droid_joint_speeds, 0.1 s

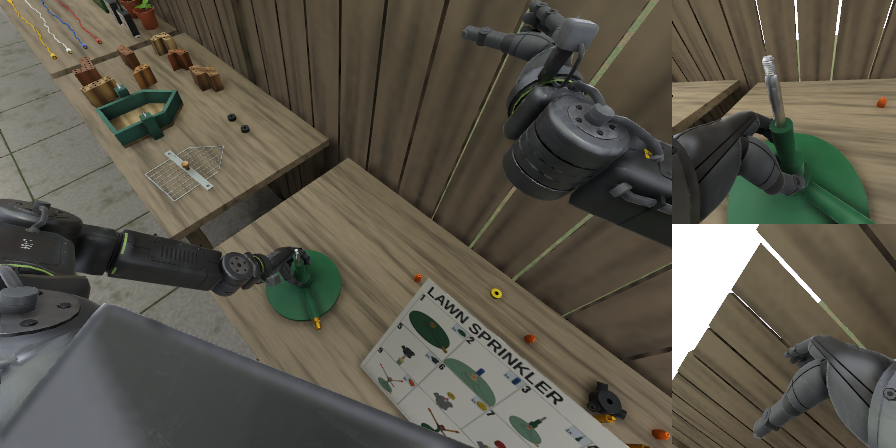R joints 81 39 -77 126 -2 -76 169, 568 -32 600, 68 73 1, 73 -68 5, 81, tips 13 -10 103, 18 89 104, 3 90 105, -11 90 102, -24 88 86. L joints 38 61 -99 100 141 23 -29, 396 212 71, 6 -53 -85, -100 -10 -1, 45, tips 13 -11 104, 20 -68 105, 6 -68 105, -8 -34 55, -18 -32 49. Torso joints 911. Base. Camera 121 24 769, 52 18 -83, 33 -94 0

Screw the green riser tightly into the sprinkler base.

[0.00, 0.00, 0.00, -0.01, 0.00, 0.01, 0.00, 0.00, 0.000, 0.000, 0.000, 0.000, 0.000, 0.000, 0.000, 0.000, 0.000, 0.000, 0.000, 0.000, 0.000, 0.000, 0.000, -0.46, -0.51, 0.36, 0.25, 0.68, 2.08, 0.57, 0.57, 0.000, 0.000, 0.000, 0.000, 0.000, 0.000, 0.000, 0.000, 0.000, 0.000, 0.000, 0.000, 0.000, 0.000, 0.000, 0.000, 0.000, 0.000, 0.00]
